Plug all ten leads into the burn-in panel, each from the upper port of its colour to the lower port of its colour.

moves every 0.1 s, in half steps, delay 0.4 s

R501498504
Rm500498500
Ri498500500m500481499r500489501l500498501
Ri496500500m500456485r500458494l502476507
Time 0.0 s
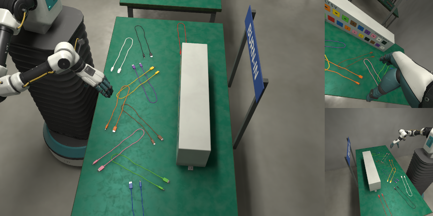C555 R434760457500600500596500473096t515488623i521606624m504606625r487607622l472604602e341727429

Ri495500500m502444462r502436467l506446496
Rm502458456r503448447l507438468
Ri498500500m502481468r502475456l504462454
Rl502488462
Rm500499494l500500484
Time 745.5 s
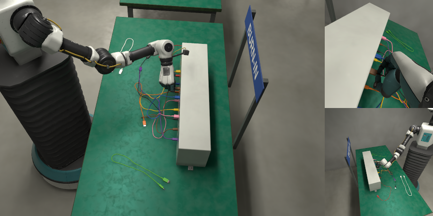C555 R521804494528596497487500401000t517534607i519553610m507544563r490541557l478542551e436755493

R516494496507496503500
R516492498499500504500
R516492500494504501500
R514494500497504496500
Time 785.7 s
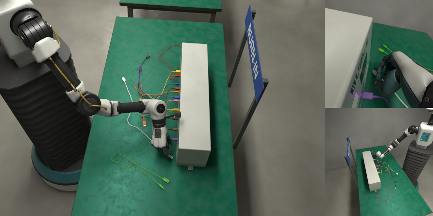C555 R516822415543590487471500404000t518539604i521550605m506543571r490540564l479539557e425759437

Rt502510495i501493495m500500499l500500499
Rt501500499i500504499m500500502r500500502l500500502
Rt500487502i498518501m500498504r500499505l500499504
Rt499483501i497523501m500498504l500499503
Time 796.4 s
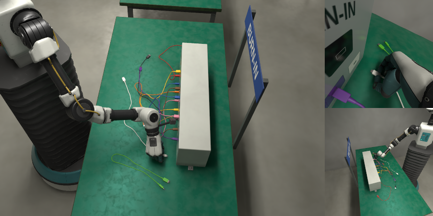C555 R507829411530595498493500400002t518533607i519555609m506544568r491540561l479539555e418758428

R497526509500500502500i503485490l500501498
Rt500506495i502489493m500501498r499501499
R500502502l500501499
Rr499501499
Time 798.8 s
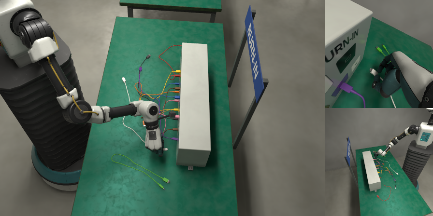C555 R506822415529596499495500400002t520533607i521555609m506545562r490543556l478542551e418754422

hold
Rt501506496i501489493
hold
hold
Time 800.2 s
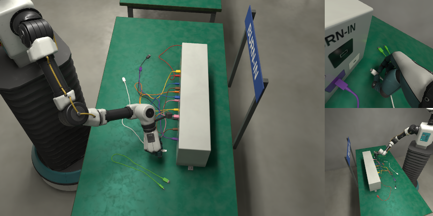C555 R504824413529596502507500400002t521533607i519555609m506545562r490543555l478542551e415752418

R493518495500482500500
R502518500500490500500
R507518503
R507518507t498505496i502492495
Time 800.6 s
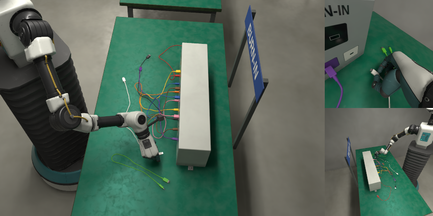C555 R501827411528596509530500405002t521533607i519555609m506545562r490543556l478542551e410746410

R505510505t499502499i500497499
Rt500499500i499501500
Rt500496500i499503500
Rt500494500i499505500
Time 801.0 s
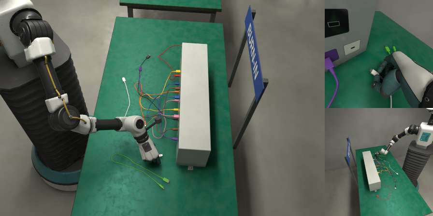C555 R501831410527596511536500407002t521533607i519555609m506545562r490543556l478542551e408748411

Rt499490501i499512499m500499505r500498504l500499504
Rt498497500i499509500m500499506l500499503
R498496502t497501499i499505499m500500506r500498507l501498506
R498494502m500500506r500500504l500499503
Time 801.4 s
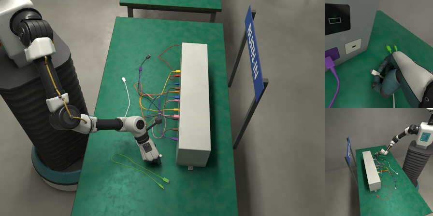C555 R502832411527596511536500407004t521532607i518556608m506545562r490543556l478542551e408750413

R498484502500502500500m500500506r500500503l500500503
R498474502500506500500r500500502l500500502
R494472501500516500500r500500502
R490476502500524500500r500500502
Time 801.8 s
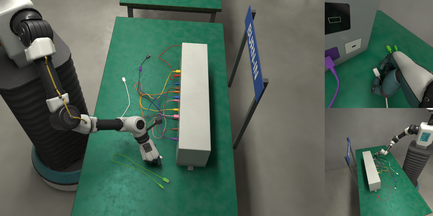C555 R502833411527596511536500407014t518526607i517566608m506544568r490541561l478540555e408750413

R488478504500528500500r500500502l501500501
R488480504498528500500
R490484504498522500500r500499501
R492488503500516500500l500499501
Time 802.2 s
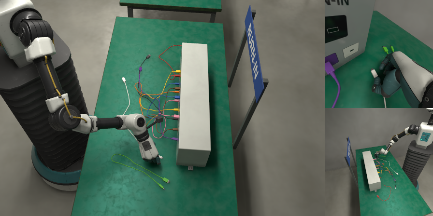C555 R501829410528596509531500405013t518528606i517566607m506544574r490541564l478540558e409747411

hold
hold
hold
R502500502500510500500
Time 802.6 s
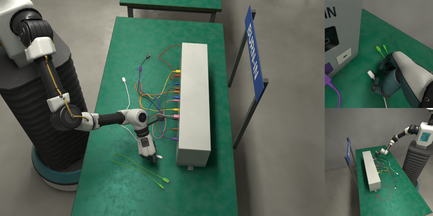C555 R499825410530595503512500401013t518528606i517566607m506544574r490540566l479540559e410747411

R505504503500520500500
R509506505500530500500
R509508507498534500500
R511510506498536500500
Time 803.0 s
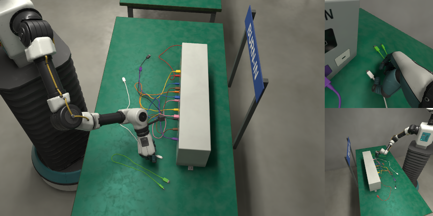C555 R499825410530595503510500401013t518528606i517566607m506544574r490540566l479539560e410747411

R509512507500538500500
R509514505500532500500
R505518505500524500500
R503522504498514500500
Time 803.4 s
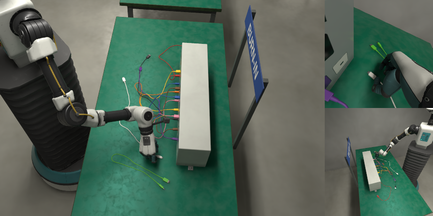C555 R500827410530595498492500400013t518528606i517566607m506544574r490540566l479539560e413753419

R498522502
R498514502
hold
hold
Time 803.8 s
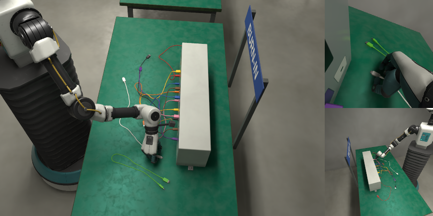C555 R502831411528595491469500405013t518528606i517566607m506544574r490540566l479539560e419758431

Rt499499502i500500501
Rt499498502
Rt499504502i500496501
Rt500504501
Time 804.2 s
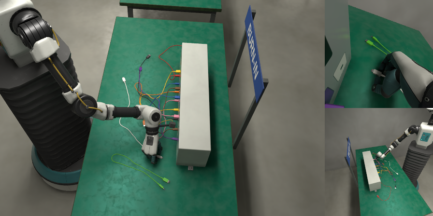C555 R502833411528595490468500405012t518528605i517566607m506544574r490540566l479539560e421760435

Ri501495501
R496506499i501495500
Rt500502500i501495500
Rt499499501i500495500
Rt499497501i500495501
hold
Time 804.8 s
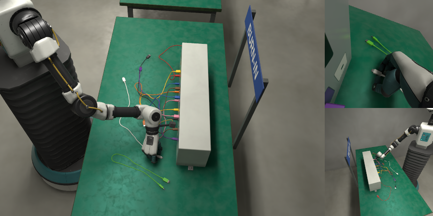C555 R502833411528595490468500405008t518531606i518563608m506544574r490540566l479539560e421760435

Ri500495501
Ri501495500
Rt500503499i501497498
Rt501512496i502491494m500500498r500501498l500501498
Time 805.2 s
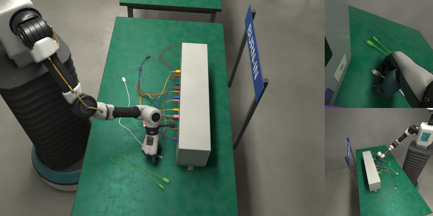C555 R502833411528595490467499405005t518531606i518557608m506544574r490540566l479539560e421760435

Rt501519492i503486489m500500497r500500497l501500497
Rt501519490i503482487m500500497l501501497
R496496501t501519489i504479486m500500497r500500497l501501497
R496482501i504479486m500500497r500500497
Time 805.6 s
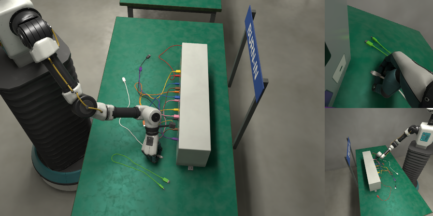C555 R502833410528595490467499405004t518529606i519554608m507544574r490540566l479539560e421760435

R500464502500496500500i504479484m500500497r500500497l500500498
R505448505500490500500t501515491i504482487m500500497r500500497l500500498
R508448511500480500500t501510493i503486490m500500497l500500498
R513462516500468502500t500508495i502488492m500500497r500501497l500501498
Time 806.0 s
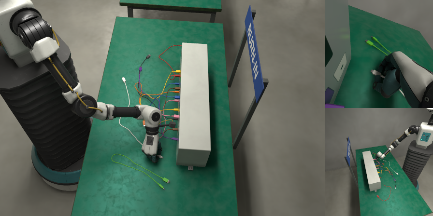C555 R502833411528595490468500405002t518533606i519556609m507544570r490540563l479540556e421760434

R517476518500466502500m500500497l500501498
R514482514500472502500m500500497
R510488511500482500500m500501498r499501498l500501499
R505492505502490500500
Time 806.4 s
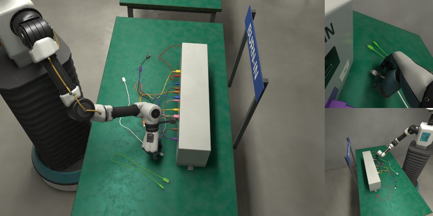C555 R503826411528595491472500404002t518533607i519555609m507544567r490540560l479540554e419756427

hold
R498496502500500500500r500502499
hold
hold
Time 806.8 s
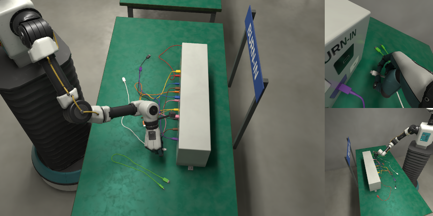C555 R506822415528596497492499400001t518533607i521555609m507544563r491541557l479541552e418754423

hold
hold
Rt502508495
hold
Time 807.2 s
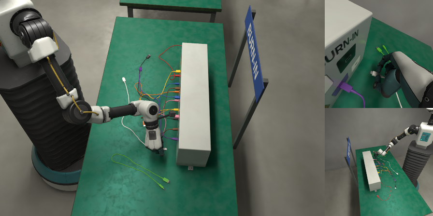C555 R506821415529596498495500400002t518533607i522555609m507545563r490543556l478542551e418753422

hold
hold
hold
hold
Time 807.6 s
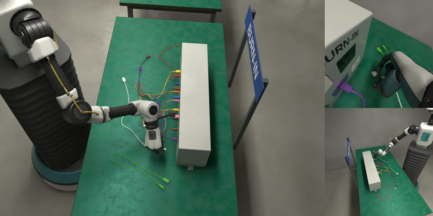C555 R506821415529596498495500400002t518533607i521555609m507545563r490543556l478542551e418754422

hold
hold
hold
hold
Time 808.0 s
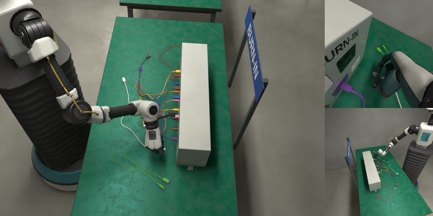C555 R506821415529596498495500400002t519533607i521555609m507545563r490543556l478542551e418754422

hold
hold
hold
hold
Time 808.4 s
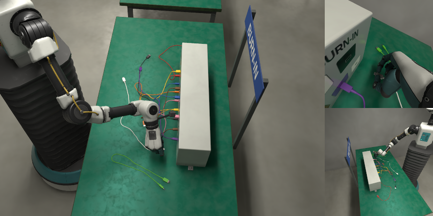C555 R506821415529596498495500400002t519533607i521555609m507545563r490543556l478542551e418754422

hold
Rt502508494
hold
hold
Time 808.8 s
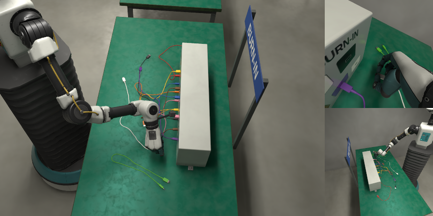C555 R506821415529596498495500400002t519533607i522555609m507545563r490543556l478542551e418754422

hold
hold
R495514493500492500500
R492530485500486498500
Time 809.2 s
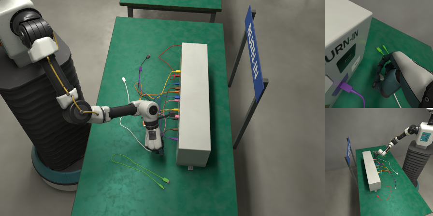C555 R506821415529596498495500400002t519533607i522555609m507545563r490543556l478542551e418754422

R491538483500486498500t501509494i500488492
R496534486500488498500t500508495i499489493
R499528494
R502522500t498509497i501493497
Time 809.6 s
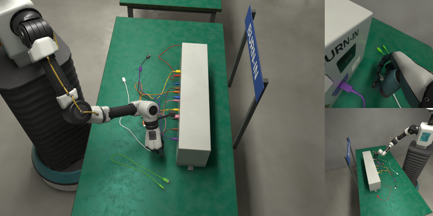C555 R506822415529596499497500400002t520533607i522555609m507545563r490543556l478542551e417754422

R504512501t499511496i500492496
Rt500514493i501490493
R498500502t500516491i502487491
Rt501518489i503486489
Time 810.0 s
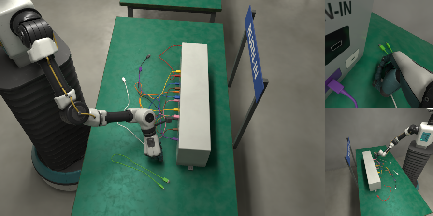C555 R505830411530596501505500400000t521537604i522548605m507545563r490543556l478542551e415756423

Rt501519488i503485488
R500498502
Rt501518488
Rt501517488i503486488
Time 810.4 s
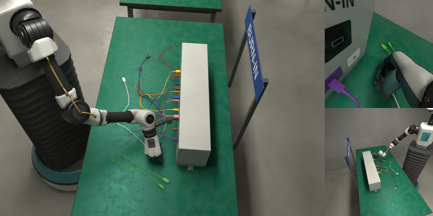C555 R506832412530595501505500400000t519539605i520548606m507545563r490543556l478542551e415757425

R498498500
hold
Rt501514489i503489490m500500501r500500501
Rt500504496i501500496m500499504r500499502l500500501
Rt499491500i499514501m500499509r500499505l501498506
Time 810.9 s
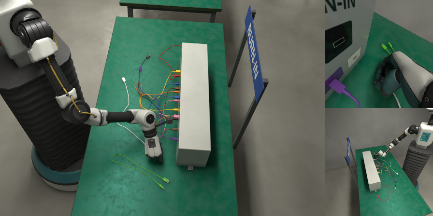C555 R506831412530595501505500400000t519539605i520549606m507545563r490543556l478542551e415757425

Rt498485503i498520503m500499506r500498506l501498507
Rm500500506r500499504
Rt498491502m500500504r500500502l500499504
Rt499497500i499502500r500500502l500500502
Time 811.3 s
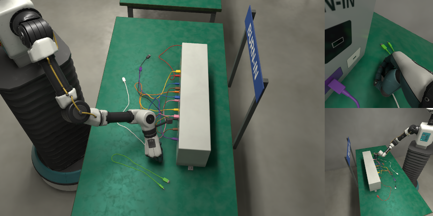C555 R506832411530595501505500400000t519539604i520550605m507545564r490543556l478542551e415757425

Rt500501500i500499500l500500501
Rt500502500r500500502
Ri500498500r500500502
hold
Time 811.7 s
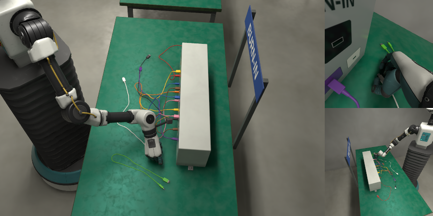C555 R506832411530595501505500400016t517525607i518569608m507544572r490541562l479540558e415757425

Rr500499501
Rt500501500r500499501
Rt500501500i499499500
R498490502i500499500
R496478503
R486468502500504500500
R468464501500510500500
R458466501500514500500
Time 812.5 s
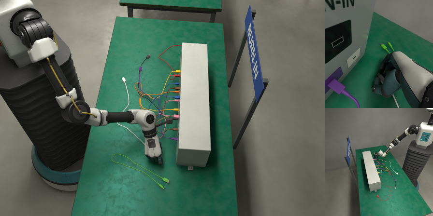C555 R506832412530595501505500400013t517527607i517567608m507544574r490540566l479539559e415757425

R460472502500512500500
R472480502500508500500
R486488502
hold
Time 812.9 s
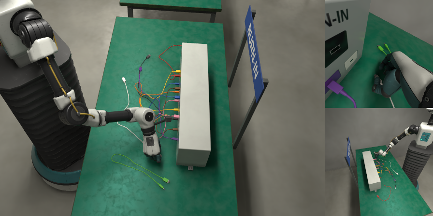C555 R504828412530595501503500400012t517528607i518566608m507544574r490540566l479539559e414753419

hold
R505504505500510502500
R507512509500522500500
R510520513500532500500
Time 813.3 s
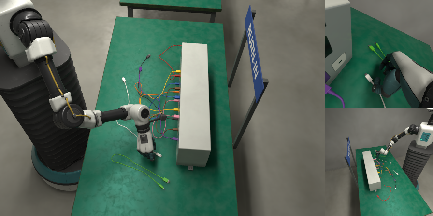C555 R497823412530595499495500400012t517528607i518566608m507544574r490540566l479539559e412749413

R512524514498536500500
R512526514498532500500
R508526513500524500500
R503524506500514500500
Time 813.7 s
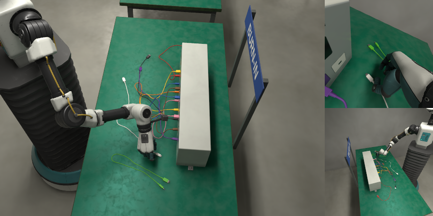C555 R498824412530595497488500401012t517528607i518566608m507544574r490540566l479539559e413752417

R500522502
R498512500
hold
Rt500499501i499501500
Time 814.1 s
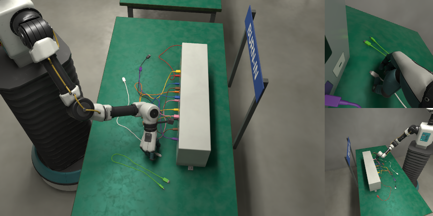C555 R500830414528596490467500406012t517528607i518566608m507544574r490540566l479539559e419759432

hold
hold
Rt500504501i500496501
hold
